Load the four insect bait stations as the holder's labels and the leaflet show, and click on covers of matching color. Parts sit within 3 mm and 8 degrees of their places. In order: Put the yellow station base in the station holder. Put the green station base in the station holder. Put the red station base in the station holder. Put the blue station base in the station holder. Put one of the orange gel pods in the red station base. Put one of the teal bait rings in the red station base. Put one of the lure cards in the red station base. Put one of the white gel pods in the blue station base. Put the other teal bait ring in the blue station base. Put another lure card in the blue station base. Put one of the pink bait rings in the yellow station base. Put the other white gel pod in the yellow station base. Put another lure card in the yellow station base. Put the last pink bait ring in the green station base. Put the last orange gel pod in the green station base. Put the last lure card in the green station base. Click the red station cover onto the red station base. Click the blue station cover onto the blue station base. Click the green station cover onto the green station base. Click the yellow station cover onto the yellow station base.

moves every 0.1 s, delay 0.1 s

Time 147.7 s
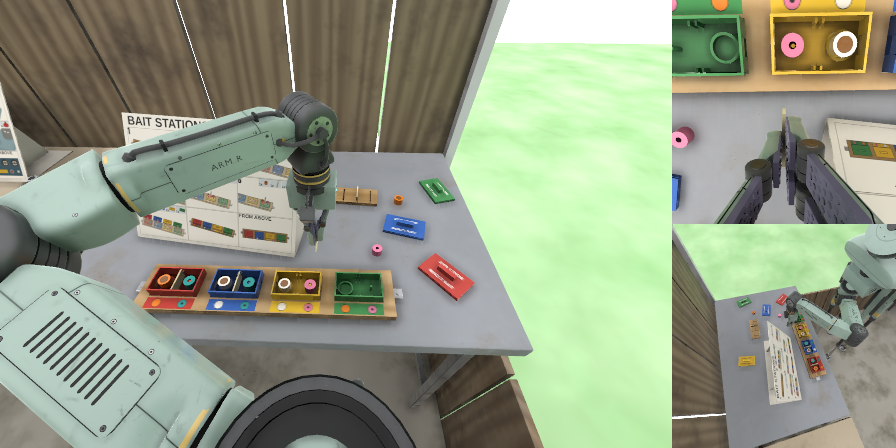C545 R489609349500600502400500505002e418555287

R480512461498499500500
R488516476
R495517490
R499512498
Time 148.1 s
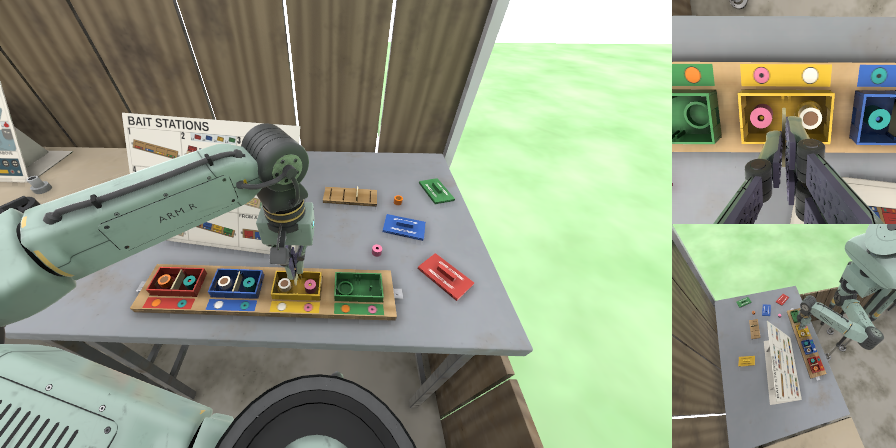C545 R479613330500600501400500503002e411559270

hold
hold
hold
R500501500
R500503499
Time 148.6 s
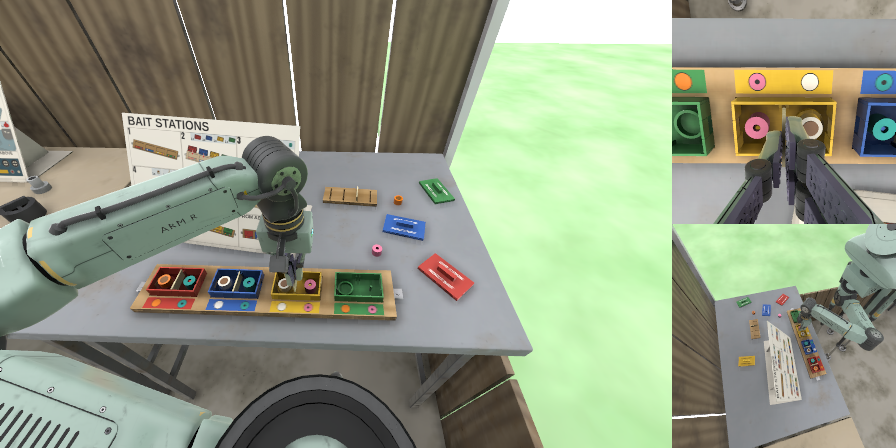C545 R479616329500600500400500503002e411560270

R500505499
R500506500
R500506500
R500506500
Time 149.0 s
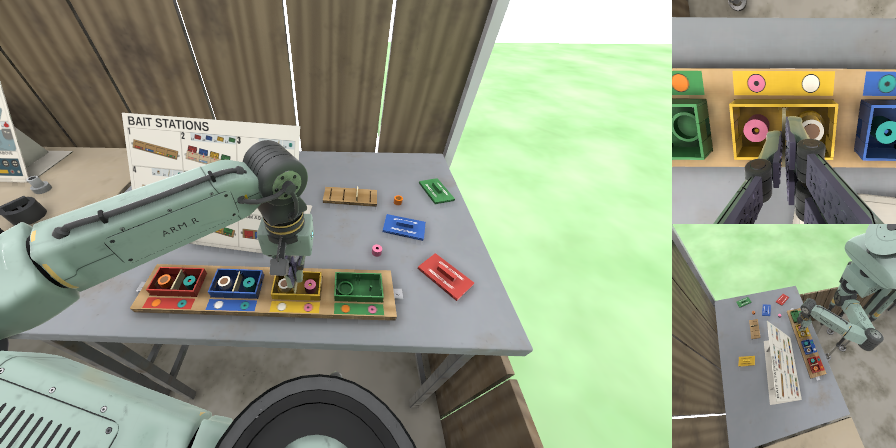C545 R479618329500600500400500503002e410561270

R500506500
R500506500
R500506500
R500505500
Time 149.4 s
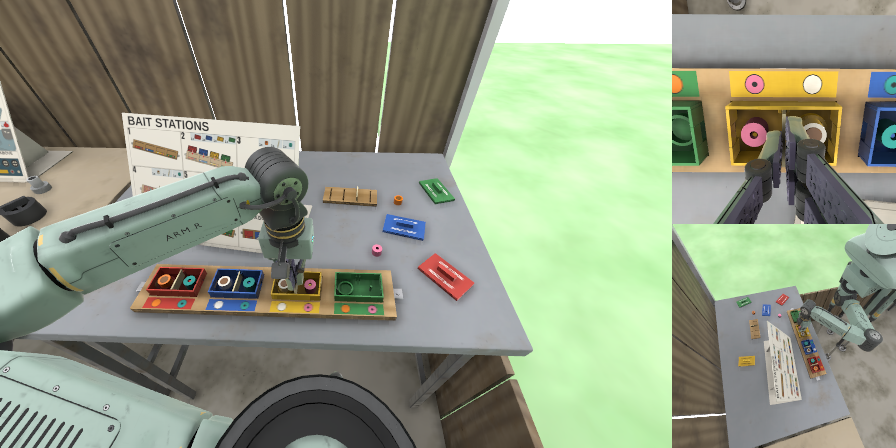C545 R479621329500600500400500503002e410563270

R500504500
R500502500501500500510
R500501500500500500503
R500500500500500500500
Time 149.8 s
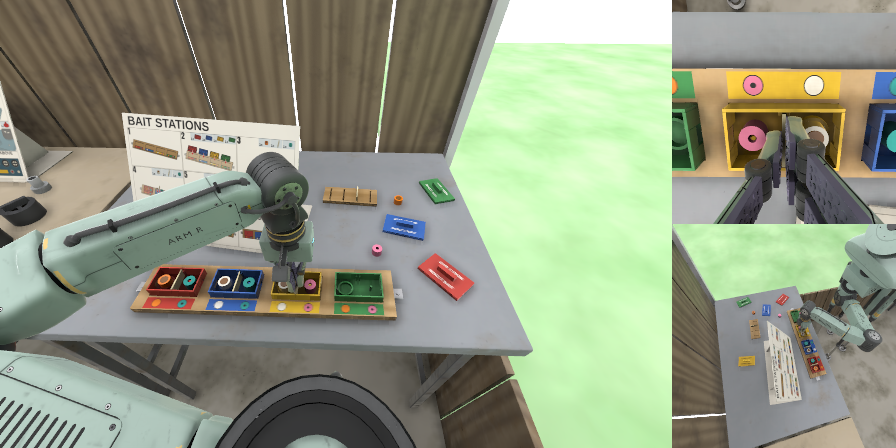C545 R479622329500600500400500503002e410564270

hold
hold
hold
hold
R500489500e502490498
